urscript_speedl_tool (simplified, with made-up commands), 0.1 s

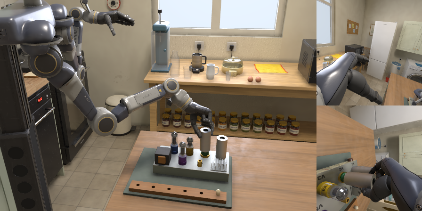R 181 638 1094, 20 80 -57, 94 0 33, 21, tips 15 22 124, 15 72 125, 7 45 63, -10 43 56, -22 41 51. L -175 286 1520, 67 55 -50, -73 38 -57, 96, tips 15 12 123, 21 -106 124, 4 -106 125, -13 -107 122, -28 -104 102. Base. Camera 797, -1 42 91, 100 2 0

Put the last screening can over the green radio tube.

right: speedl(in_tool([0.013, -0.002, 0.016, 0.00, 0.00, 0.00]), a=5)
right: rq_move(240)
right: set_thumb([0.000, 0.000, 0.000])
right: set_index([0.000, 0.000, 0.000])
right: set_middle([0.000, 0.000, 0.000])
right: set_ring([0.000, 0.000, 0.000])
right: set_little([0.000, 0.000, 0.000])
left: speedl(in_tool([0.000, 0.000, 0.000, 0.00, 0.00, 0.00]), a=5)
left: rq_move(0)
left: set_thumb([0.000, 0.000, 0.000])
left: set_index([0.000, 0.000, 0.000])
left: set_middle([0.000, 0.000, 0.000])
left: set_ring([0.000, 0.000, 0.000])
left: set_little([0.000, 0.000, 0.000])
set_base([0.000, 0.000, 0.00])
